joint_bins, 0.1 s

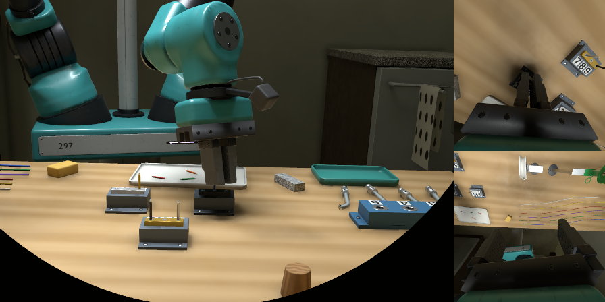R joints -8 27 82 -21 75 14, 643 -309 1145, 0 0 -100, 0 -100 0, 94. L joints -18 54 93 -49 37 71, 734 62 874, 25 7 -96, 25 -97 -1, 8. Camera 1346 -107 1067, -93 27 -24, 27 96 3

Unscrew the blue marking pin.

128 128 128 128 128 128 255 129 127 128 137 122 90 24
